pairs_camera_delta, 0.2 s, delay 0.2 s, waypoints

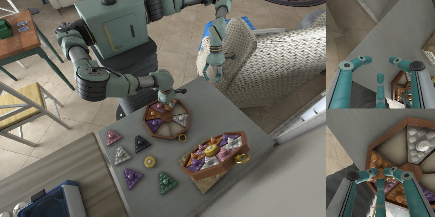R 34 -40 844, 14 35 92, -48 84 -25, 16, tips 0 -16 146, 13 8 146, -14 8 146. L 292 -174 832, 15 79 60, 28 55 -79, 46, tips 0 31 146, 27 -16 147, -27 -16 147. Base. Camera 763, -3 -52 -85

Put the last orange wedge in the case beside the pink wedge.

R: position x=+1 y=+4 z=+7 rotation rx=+2.9 ry=+0.6 rz=-0.5 grip=-14 thumb thumb_x=+0 thumb_y=+18 thumb_z=-9 index index_x=-21 index_y=-13 index_z=-14 middle middle_x=+23 middle_y=-15 middle_z=-16 | L: position x=+0 y=+0 z=+0 rotation rx=-0.1 ry=+0.2 rz=+0.2 grip=-1 thumb thumb_x=+0 thumb_y=+0 thumb_z=+0 index index_x=-1 index_y=+0 index_z=+0 middle middle_x=+0 middle_y=+0 middle_z=+0 | base forward=+0 left=+0 turn_left=+0.0
